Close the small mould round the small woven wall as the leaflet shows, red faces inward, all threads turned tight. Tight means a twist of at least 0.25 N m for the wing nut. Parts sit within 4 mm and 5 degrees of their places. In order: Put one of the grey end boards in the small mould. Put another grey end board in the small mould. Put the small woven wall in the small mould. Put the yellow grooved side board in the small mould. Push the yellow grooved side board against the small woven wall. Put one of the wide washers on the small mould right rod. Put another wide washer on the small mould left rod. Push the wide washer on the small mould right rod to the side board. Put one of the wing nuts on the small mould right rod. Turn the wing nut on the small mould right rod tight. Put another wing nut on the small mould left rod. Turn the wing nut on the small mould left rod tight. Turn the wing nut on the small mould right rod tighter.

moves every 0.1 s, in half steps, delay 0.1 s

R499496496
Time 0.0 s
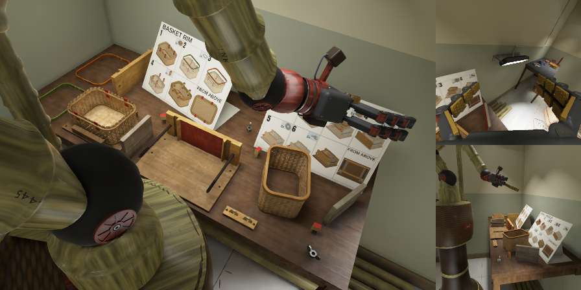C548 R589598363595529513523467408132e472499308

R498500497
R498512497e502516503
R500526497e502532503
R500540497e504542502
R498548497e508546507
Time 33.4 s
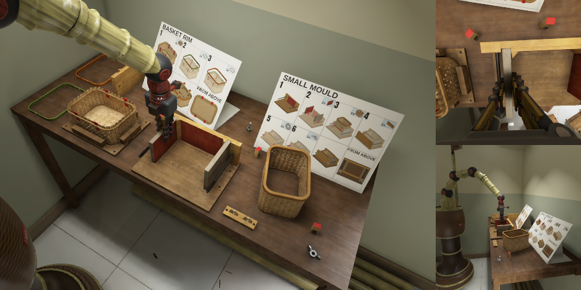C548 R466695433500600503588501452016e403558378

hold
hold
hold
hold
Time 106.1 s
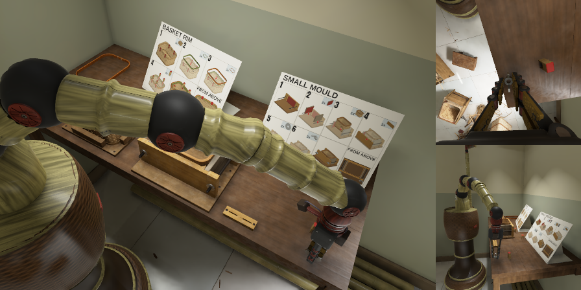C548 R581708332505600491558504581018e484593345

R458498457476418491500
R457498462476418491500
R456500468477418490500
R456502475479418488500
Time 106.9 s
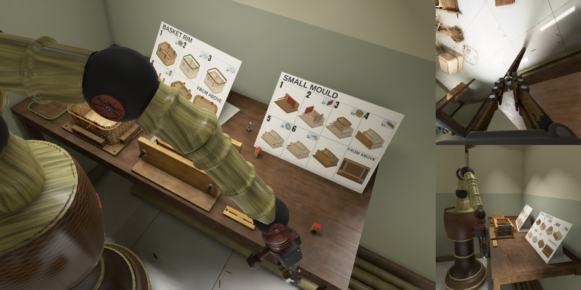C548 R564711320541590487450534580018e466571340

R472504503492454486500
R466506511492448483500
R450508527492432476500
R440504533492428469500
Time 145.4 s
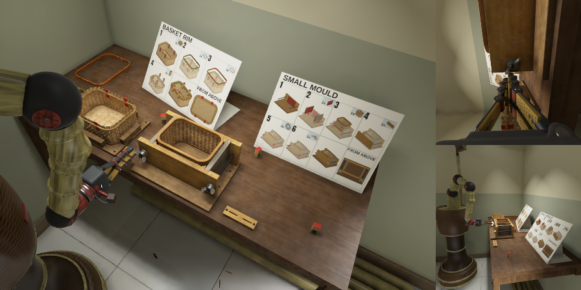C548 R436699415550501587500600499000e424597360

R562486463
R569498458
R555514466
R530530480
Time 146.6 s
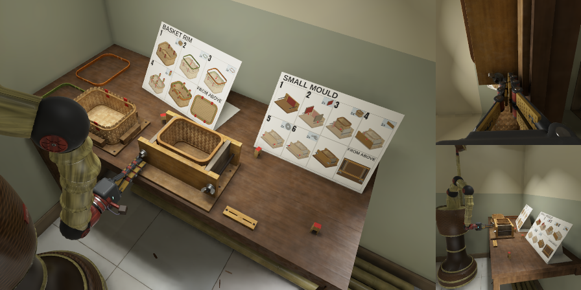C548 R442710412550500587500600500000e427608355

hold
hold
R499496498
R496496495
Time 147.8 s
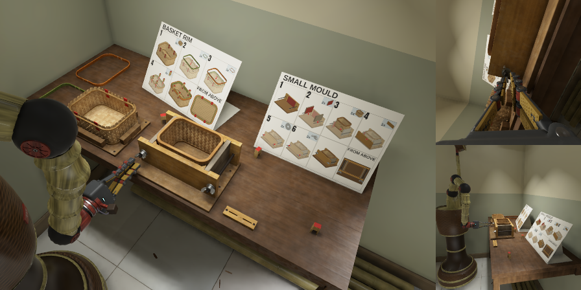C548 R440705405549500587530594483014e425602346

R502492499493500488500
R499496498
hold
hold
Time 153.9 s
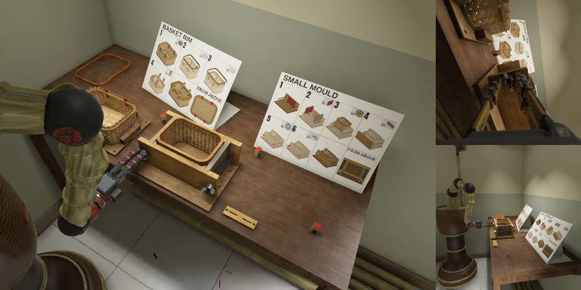C548 R444703410549500587516402491033e435602354

R506498455478500461500
R526498461466500441500
R539496466458500427500e500490457
R544496469456500421500e506492461
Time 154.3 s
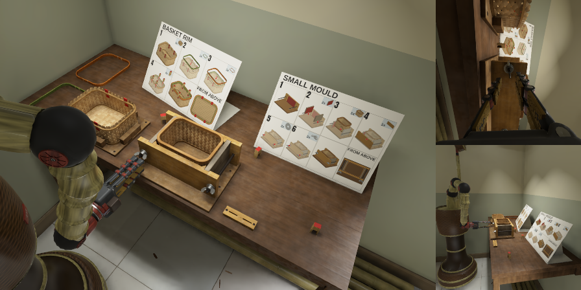C548 R446703400549500587483402510033e435602341

R546498468453500420500
R546496468452500419500
R544496469453500418500
R544496469453500418500
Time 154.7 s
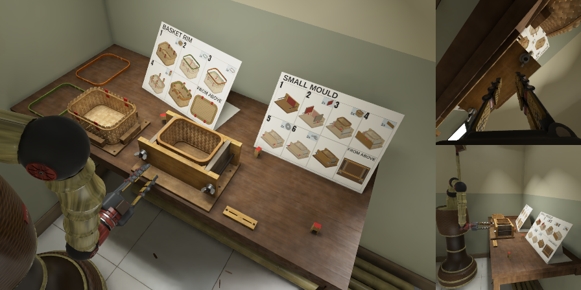C548 R457703393549500587432437538033e435600333

R546496471452502419500
R546496471452502419500
R546496471452500419500
R547496470454500419500
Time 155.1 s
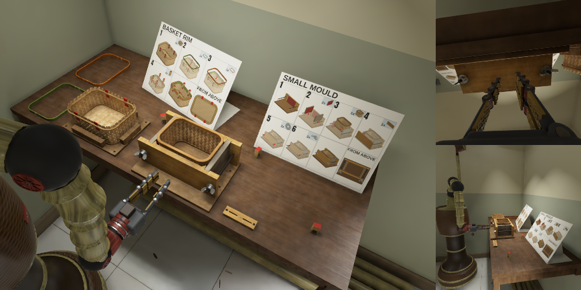C548 R467703386549500587413503549033e434599327

R548496471454500419500
R545498474452502419500
R545494474452502419500
R547494472452502419500
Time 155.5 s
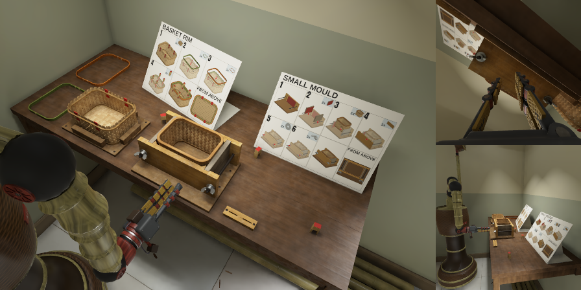C548 R477703380549500587435567537033e432600322

R548496471453500418500
R546498475454500419500
R546496475453502420500
R546494475454502422500
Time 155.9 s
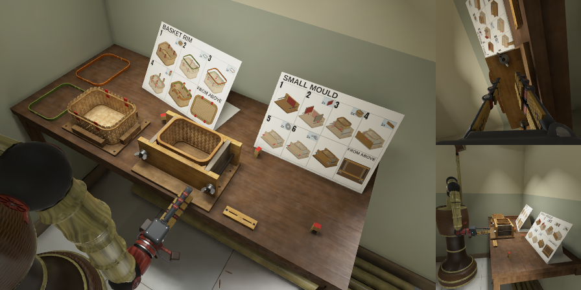C548 R488703374549500587488599507033e431601319

R543494478458502427500
R536498488467500442500
R526498498477500460500
R512496503487502480500
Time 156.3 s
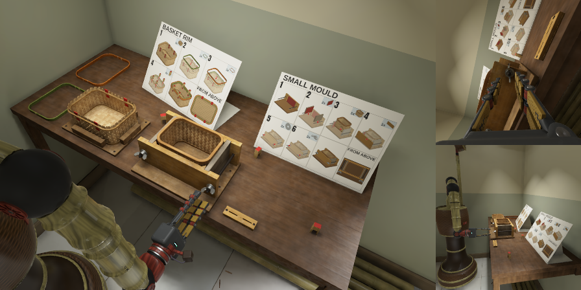C548 R498703370549500587535591480033e431604317

R501496502495502494500
hold
hold
hold
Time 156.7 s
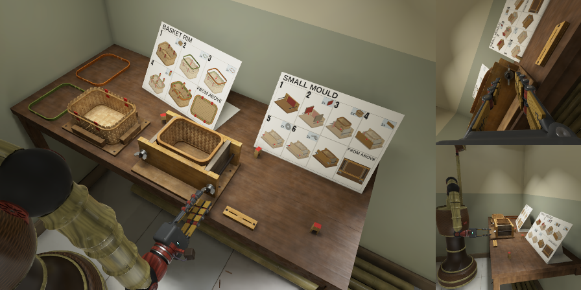C548 R499703370549500587541588477033e431604318

hold
hold
R497496502
hold
R497496502
R497496502
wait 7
R497496500
hold
hold
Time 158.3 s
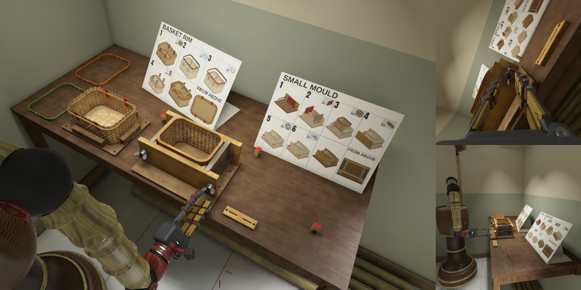C548 R499703371550500587540589477033e431604318

hold
R509496518505500506500
R519496536507500512500
R523496540
R515496534501500502466
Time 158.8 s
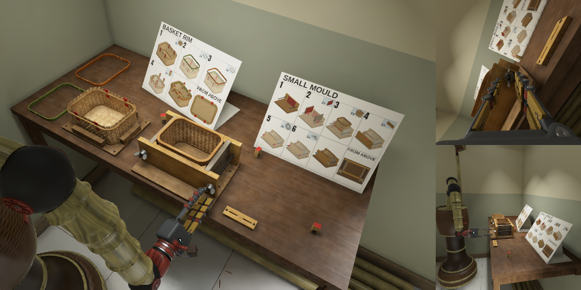C548 R501703374549500587536591479033e432604321

R508496517
R501496504500500500500
R497494500
hold
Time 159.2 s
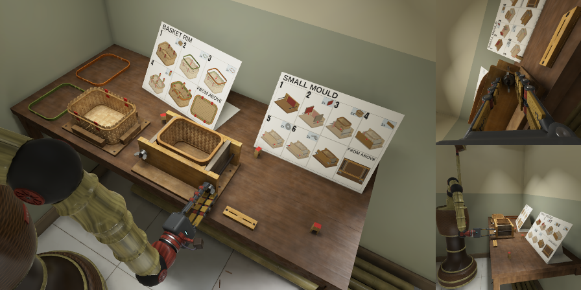C548 R504703379549500587535591480031e433605324

hold
hold
hold
hold
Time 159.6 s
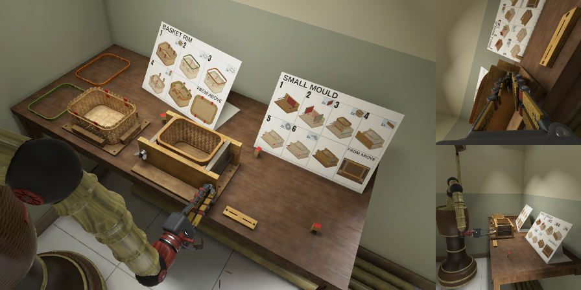C548 R503703378549500587535592480018e433605324

hold
R497496502504500505500
R498496501517500530500
R498496501533500558500
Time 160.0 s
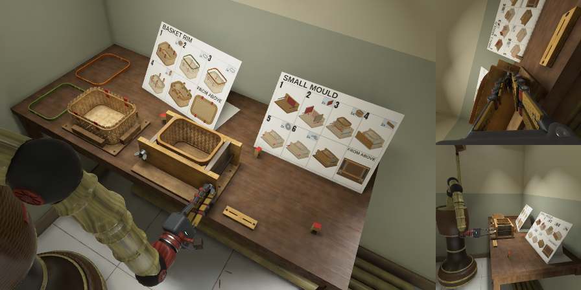C548 R503703378549500587534592481018e433605324

R498496501541498572500
R498496501542498573500
R498496501542500573500
R498496501542500573500
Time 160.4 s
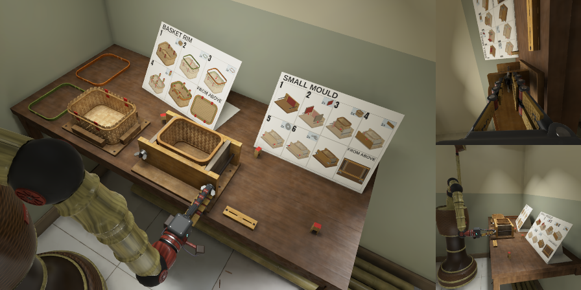C548 R504703378549500587487599507018e434604324

R498496501542500573500
R498496501542500573500
R498498501542500573500
R498498501542500573500
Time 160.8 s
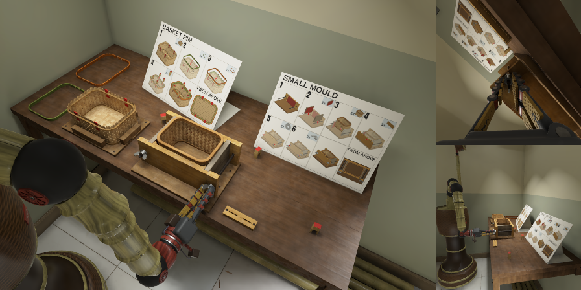C548 R504703378549501587439571534018e435604324

R498498501542502573500
R498498501542502573500
R498498501542500573500
R498498501542500573500
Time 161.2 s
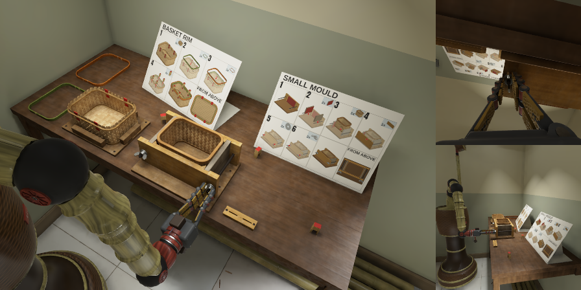C548 R504703378549500587414516548018e436604324

R498498501542500573500
R498498501542500573500
R497498502542500573500
R497498502542500573500
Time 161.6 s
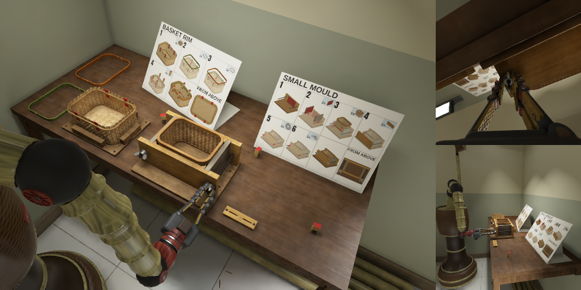C548 R504703378549500587422456544018e437604324

R497498502542500573500
R497498502540500570500
R498496501525500544500
R498496501510500517500
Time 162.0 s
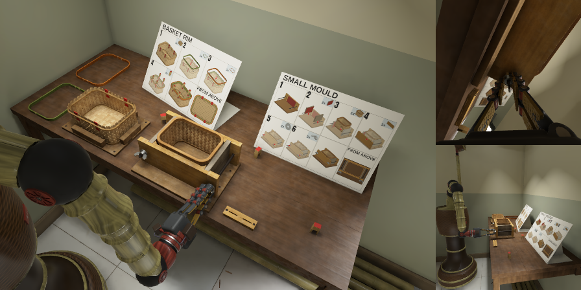C548 R504704379550500587459412523018e438604324

hold
hold
R498496501512500523500
R498498501525500544500
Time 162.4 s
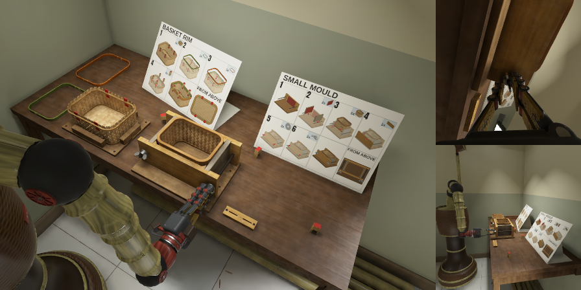C548 R504703379549500587465408519018e438604324

R498498501518500534500
R498498501507500512500
hold
hold
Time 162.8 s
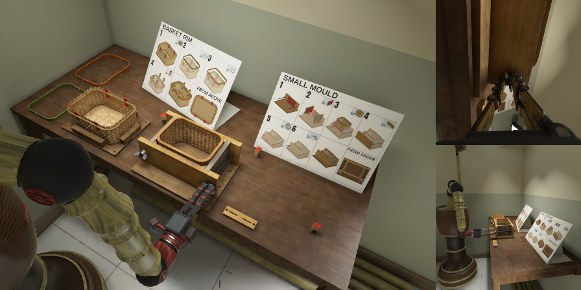C548 R504703379549500587485402509018e438604324

R498498501514500525500
R498498501524500542500
R498498501518500534500
hold
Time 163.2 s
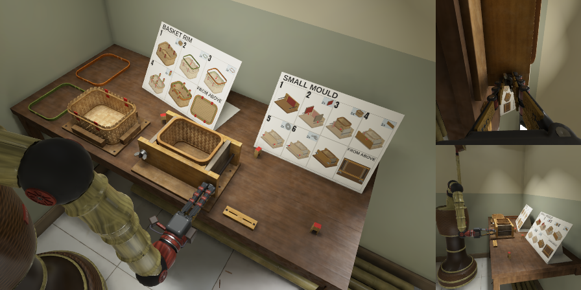C548 R503703379549500587499400501019e438603324

hold
hold
R500500500504500505513
hold
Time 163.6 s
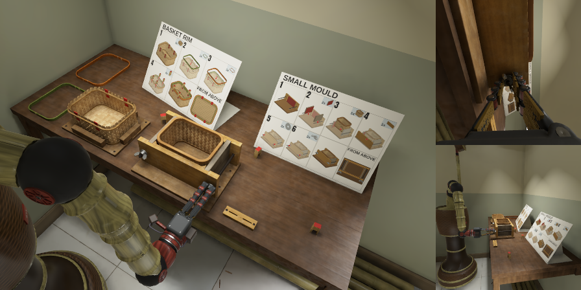C548 R503703379549500587504400498020e438603324

hold
hold
hold
hold
hold
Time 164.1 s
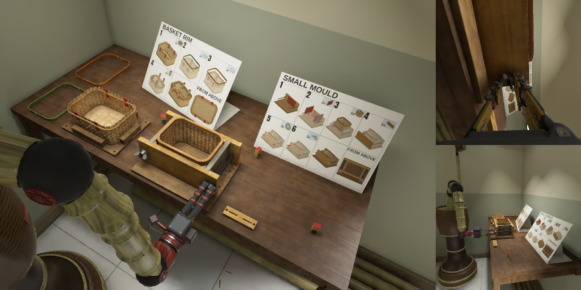C548 R504704379549500587505400497029e439604323

hold
R490494493
R482496476
R474492459500500500526
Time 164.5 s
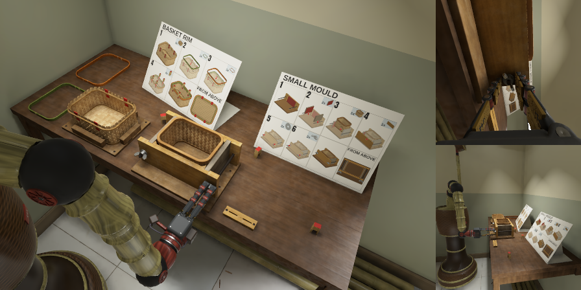C548 R503704378549500587506400496033e438603323

R471484452
R471470452
R470458453
R474454459
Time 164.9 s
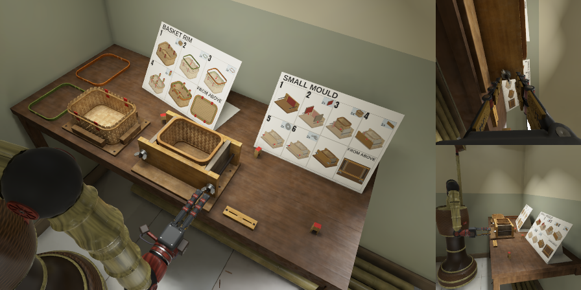C548 R498701368549500587506400496033e436600315

R481462472
R488476484
hold
hold
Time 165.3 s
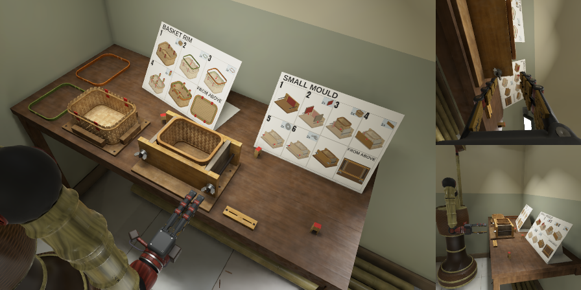C548 R494694362550500587506400497057e433592310

hold
hold
hold
hold
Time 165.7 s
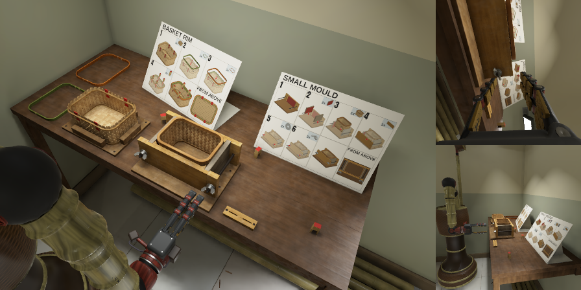C548 R494694361549500587506400497059e433593309

hold
hold
hold
hold
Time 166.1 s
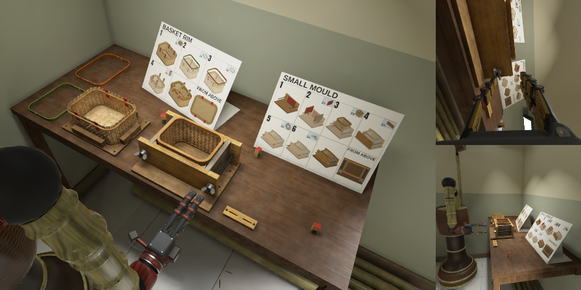C548 R494694361549500587506400496059e433593309

hold
hold
hold
hold
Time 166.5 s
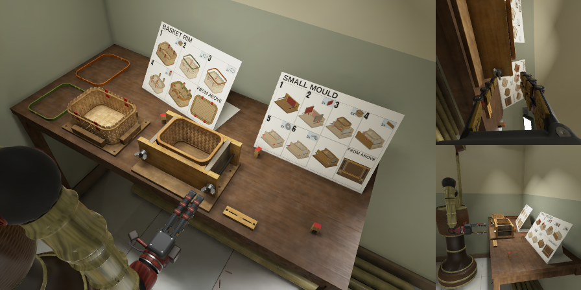C548 R494694361549500587506400496059e433593309

done
